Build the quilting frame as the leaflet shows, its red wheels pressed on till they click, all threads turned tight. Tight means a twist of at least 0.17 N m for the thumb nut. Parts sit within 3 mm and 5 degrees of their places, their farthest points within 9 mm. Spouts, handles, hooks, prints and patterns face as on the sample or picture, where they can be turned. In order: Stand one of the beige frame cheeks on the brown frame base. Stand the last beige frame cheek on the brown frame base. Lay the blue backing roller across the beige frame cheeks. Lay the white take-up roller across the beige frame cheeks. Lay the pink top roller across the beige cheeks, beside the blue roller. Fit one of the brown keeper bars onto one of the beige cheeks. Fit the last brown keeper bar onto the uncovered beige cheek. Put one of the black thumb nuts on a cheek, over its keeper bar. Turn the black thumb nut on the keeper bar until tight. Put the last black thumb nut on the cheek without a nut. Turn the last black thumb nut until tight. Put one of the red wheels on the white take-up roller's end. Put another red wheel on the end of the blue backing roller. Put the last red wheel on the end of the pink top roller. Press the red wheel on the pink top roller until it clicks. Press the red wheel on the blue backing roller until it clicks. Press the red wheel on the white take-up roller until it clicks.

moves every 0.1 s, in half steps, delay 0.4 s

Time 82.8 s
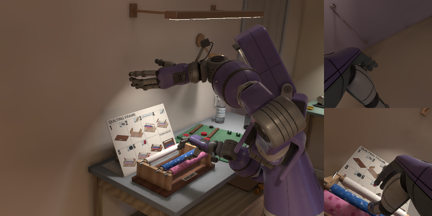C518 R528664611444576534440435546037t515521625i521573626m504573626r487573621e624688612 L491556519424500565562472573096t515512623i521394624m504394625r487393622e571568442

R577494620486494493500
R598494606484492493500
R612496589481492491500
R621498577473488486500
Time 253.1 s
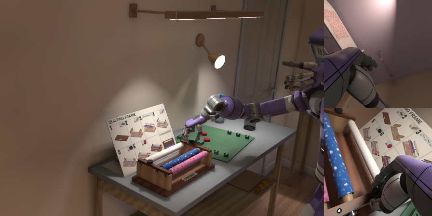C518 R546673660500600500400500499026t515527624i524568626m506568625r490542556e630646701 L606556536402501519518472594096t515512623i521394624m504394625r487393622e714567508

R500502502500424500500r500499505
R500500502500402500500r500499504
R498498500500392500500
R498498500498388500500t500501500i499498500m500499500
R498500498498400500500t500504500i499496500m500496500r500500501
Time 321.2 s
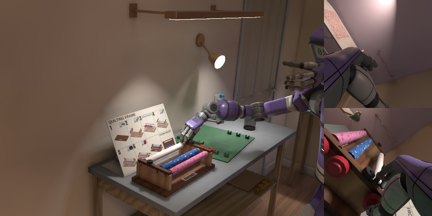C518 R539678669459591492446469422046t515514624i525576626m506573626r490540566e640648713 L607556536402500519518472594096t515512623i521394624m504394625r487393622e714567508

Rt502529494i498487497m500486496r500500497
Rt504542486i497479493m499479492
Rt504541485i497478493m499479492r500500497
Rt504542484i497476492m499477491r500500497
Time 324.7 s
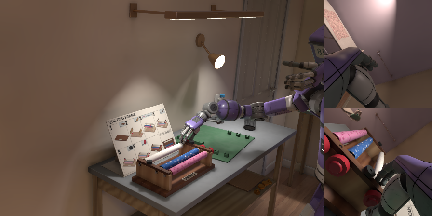C518 R539678670459591493446469422055t515511624i524581625m506583625r490540566e641648713 L607556536402500519518472594096t515512623i521394624m504394625r487393622e714567508

R554436500t500484500i500511500m499515500
R584432504i500507500m500510500
R600434507
R604440510
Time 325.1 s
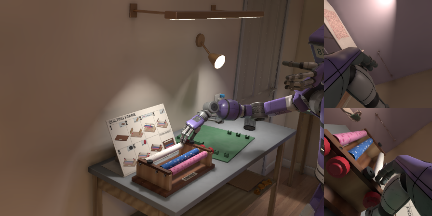C518 R541675669459591493446469422070t515506625i524592626m507589626r490540566e642647716 L606556536402501519518472594096t515512623i521394624m504394625r487393622e714567508

R605444512
R601446512
R580458508
R552472504
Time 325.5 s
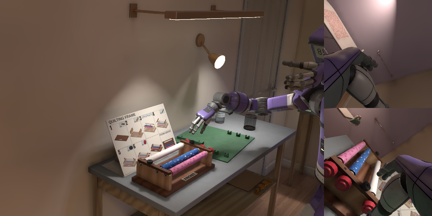C518 R558661670459591493445469422094t515492624i524602625m507601626r490540566e654641729 L607556536402500519518472594096t515512623i521394624m504394625r487393622e714567508

R526486502
hold
hold
hold
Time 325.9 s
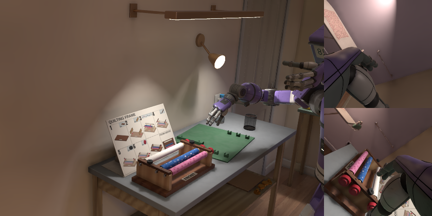C518 R576651672459591493445469422094t515492624i524602625m507601626r490540566e666630739 L607556536402500519518472594096t515512623i521394624m504394625r487393622e714567508

hold
hold
R500500502
hold
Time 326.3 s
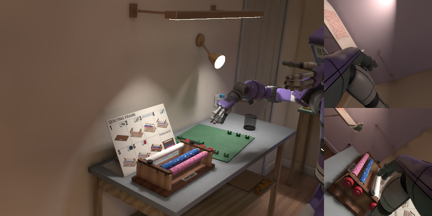C518 R578650672459591493446469422094t515492624i524602625m507601626r490540566e667629739 L606556536402501519518472594096t515512623i521394624m504394625r487393622e714567508

hold
hold
hold
hold
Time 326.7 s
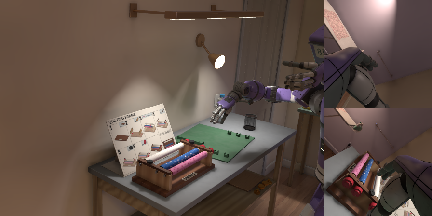C518 R578650673459591493446469422094t515492624i524602625m507601626r490540566e667629739 L606556536402501519518472594096t515512623i521394624m504394625r487393622e714567508

hold
hold
hold
hold
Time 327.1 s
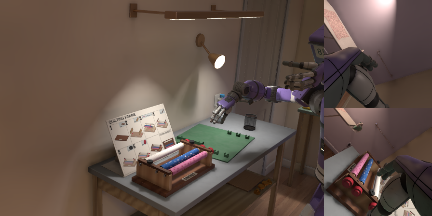C518 R578650673459591493446469422094t515492624i524602625m507601626r490540566e667629739 L606556536402501519518472594096t515512623i521394624m504394625r487393622e714567508

done
